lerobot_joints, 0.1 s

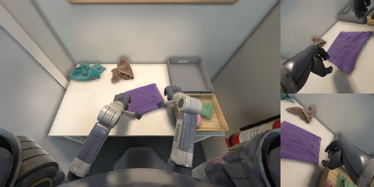R joints 69 -21 -62 120 -4 -66 -21, 431 -158 929, 14 1 -99, 99 9 14, 31, tips 15 24 125, 21 70 125, 4 70 125, -13 70 122, -28 72 109. L joints -32 -12 2 121 -16 -66 22, 388 74 918, 14 -3 -99, -98 16 -14, 31, tips 15 -24 124, 21 -70 126, 4 -69 125, -13 -70 121, -28 -72 109. Torso joints 661. Base. Head 0 58. Camera 101 0 1507, 53 0 -85, 0 -100 0
{"right_j1.pos": 68.8, "right_j2.pos": -20.9, "right_j3.pos": -62.1, "right_j4.pos": 119.7, "right_j5.pos": -4.1, "right_j6.pos": -65.7, "right_j7.pos": -20.7, "right_grip.pos": 32, "right_thumb_x.pos": 15.0, "right_thumb_y.pos": 23.8, "right_thumb_z.pos": 124.6, "right_index_x.pos": 20.9, "right_index_y.pos": 69.7, "right_index_z.pos": 125.1, "right_middle_x.pos": 3.8, "right_middle_y.pos": 69.5, "right_middle_z.pos": 125.3, "right_ring_x.pos": -12.6, "right_ring_y.pos": 69.8, "right_ring_z.pos": 121.9, "right_little_x.pos": -27.6, "right_little_y.pos": 71.6, "right_little_z.pos": 109.1, "left_j1.pos": -31.6, "left_j2.pos": -12.0, "left_j3.pos": 1.5, "left_j4.pos": 120.8, "left_j5.pos": -15.6, "left_j6.pos": -66.4, "left_j7.pos": 21.8, "left_grip.pos": 32, "left_thumb_x.pos": 15.2, "left_thumb_y.pos": -23.7, "left_thumb_z.pos": 123.9, "left_index_x.pos": 21.0, "left_index_y.pos": -69.6, "left_index_z.pos": 125.6, "left_middle_x.pos": 4.4, "left_middle_y.pos": -69.1, "left_middle_z.pos": 125.0, "left_ring_x.pos": -12.8, "left_ring_y.pos": -70.1, "left_ring_z.pos": 121.3, "left_little_x.pos": -27.8, "left_little_y.pos": -71.6, "left_little_z.pos": 109.3, "t1.pos": 660.7, "forward.pos": 0.0, "left.pos": 0.0, "turn_left.pos": 0.0, "pan.pos": -0.1, "tilt.pos": 58.0}

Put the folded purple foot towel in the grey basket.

{"right_j1.pos": 70.0, "right_j2.pos": -20.0, "right_j3.pos": -64.8, "right_j4.pos": 119.9, "right_j5.pos": -5.6, "right_j6.pos": -67.1, "right_j7.pos": -18.3, "right_grip.pos": 32, "right_thumb_x.pos": 14.5, "right_thumb_y.pos": 23.9, "right_thumb_z.pos": 124.2, "right_index_x.pos": 20.8, "right_index_y.pos": 69.8, "right_index_z.pos": 125.1, "right_middle_x.pos": 3.8, "right_middle_y.pos": 69.4, "right_middle_z.pos": 125.4, "right_ring_x.pos": -12.8, "right_ring_y.pos": 69.5, "right_ring_z.pos": 122.0, "right_little_x.pos": -27.6, "right_little_y.pos": 71.5, "right_little_z.pos": 109.0, "left_j1.pos": -31.1, "left_j2.pos": -11.3, "left_j3.pos": 2.8, "left_j4.pos": 121.0, "left_j5.pos": -13.4, "left_j6.pos": -66.7, "left_j7.pos": 18.8, "left_grip.pos": 32, "left_thumb_x.pos": 15.2, "left_thumb_y.pos": -23.8, "left_thumb_z.pos": 123.9, "left_index_x.pos": 21.2, "left_index_y.pos": -70.3, "left_index_z.pos": 124.8, "left_middle_x.pos": 4.4, "left_middle_y.pos": -69.1, "left_middle_z.pos": 125.0, "left_ring_x.pos": -12.8, "left_ring_y.pos": -70.2, "left_ring_z.pos": 121.3, "left_little_x.pos": -28.1, "left_little_y.pos": -71.5, "left_little_z.pos": 109.6, "t1.pos": 661.8, "forward.pos": -0.1, "left.pos": -0.1, "turn_left.pos": 0.0, "pan.pos": -0.1, "tilt.pos": 58.0}
